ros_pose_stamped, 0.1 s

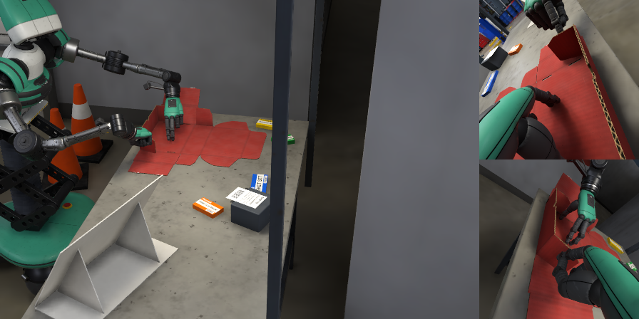R 606 -206 826, 4 13 -99, 27 95 14, 0, tips 33 78 95, 28 106 124, 5 40 64, -10 38 59, -22 38 54. L 661 23 795, 2 -3 -100, -26 96 -3, 96, tips 15 13 122, 23 -104 125, 6 -106 125, -10 -40 66, -21 -39 60. Base. Camera 1364 -2209 2071, -16 84 -52, 98 18 0
right_pose: {position: {x: 0.6056, y: -0.2060, z: 0.8264}, orientation: {x: 0.136, y: 0.988, z: 0.068, w: 0.013}}
right_gripper: {position: 0.0000}
right_thumb: {thumb_x: 0.0325, thumb_y: 0.0776, thumb_z: 0.0947}
right_index: {index_x: 0.0282, index_y: 0.1060, index_z: 0.1242}
right_middle: {middle_x: 0.0051, middle_y: 0.0398, middle_z: 0.0640}
right_ring: {ring_x: -0.0100, ring_y: 0.0377, ring_z: 0.0587}
right_little: {little_x: -0.0215, little_y: 0.0378, little_z: 0.0541}
left_pose: {position: {x: 0.6608, y: 0.0230, z: 0.7946}, orientation: {x: -0.132, y: 0.991, z: -0.016, w: 0.010}}
left_gripper: {position: 0.0960}
left_thumb: {thumb_x: 0.0151, thumb_y: 0.0135, thumb_z: 0.1216}
left_index: {index_x: 0.0234, index_y: -0.1038, index_z: 0.1250}
left_middle: {middle_x: 0.0065, middle_y: -0.1065, middle_z: 0.1251}
left_ring: {ring_x: -0.0096, ring_y: -0.0398, ring_z: 0.0660}
left_little: {little_x: -0.0215, little_y: -0.0387, little_z: 0.0597}
base: {forward: 0.0000, left: 0.0000, turn_left: 0.000}

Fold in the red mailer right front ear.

right_pose: {position: {x: 0.6244, y: -0.1667, z: 0.8131}, orientation: {x: 0.043, y: 0.997, z: 0.063, w: -0.024}}
right_thumb: {thumb_x: 0.0324, thumb_y: 0.0776, thumb_z: 0.0947}
right_index: {index_x: 0.0292, index_y: 0.1110, index_z: 0.1202}
right_middle: {middle_x: 0.0052, middle_y: 0.0400, middle_z: 0.0647}
right_ring: {ring_x: -0.0102, ring_y: 0.0381, ring_z: 0.0592}
right_little: {little_x: -0.0213, little_y: 0.0378, little_z: 0.0540}
left_pose: {position: {x: 0.6603, y: 0.0238, z: 0.7753}, orientation: {x: -0.130, y: 0.992, z: -0.002, w: 0.000}}
left_gripper: {position: 0.0887}
left_thumb: {thumb_x: 0.0132, thumb_y: 0.0073, thumb_z: 0.1227}
left_index: {index_x: 0.0239, index_y: -0.1058, index_z: 0.1245}
left_middle: {middle_x: 0.0062, middle_y: -0.1038, middle_z: 0.1271}
left_ring: {ring_x: -0.0096, ring_y: -0.0398, ring_z: 0.0661}
left_little: {little_x: -0.0209, little_y: -0.0386, little_z: 0.0594}
base: {forward: 0.0001, left: 0.0001, turn_left: 0.000}
